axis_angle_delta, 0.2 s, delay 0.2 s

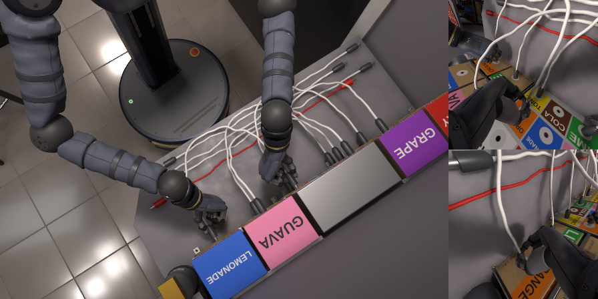R 619 -262 48, 65 -45 -61, 11 86 -50, 5, tips 15 32 124, 16 60 125, 7 45 62, -10 43 56, -22 42 50. L 655 -17 127, 74 26 -62, 11 86 50, 4, tips 14 -33 124, 17 -59 125, 6 -45 62, -10 -43 56, -22 -42 51. Camera 638 -229 1117, -15 13 -98, 64 76 0

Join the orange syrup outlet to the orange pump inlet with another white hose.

right position: 1.0 -0.3 0.2; rotation: -0.03 -0.91 -0.41 0.2; gripper: 0.0; thumb: 0.1 2.3 -0.9; index: 0.4 -2.3 -0.9; middle: 0.0 0.0 0.1; ring: 0.0 0.0 -0.1; little: 0.0 0.0 0.0
left position: 1.0 -0.1 0.1; rotation: 0.01 -0.33 -0.94 0.1; gripper: 0.0; thumb: 0.2 -2.5 -1.0; index: 0.4 2.5 -1.1; middle: 0.0 0.0 0.0; ring: 0.0 0.0 0.0; little: 0.0 0.0 0.0
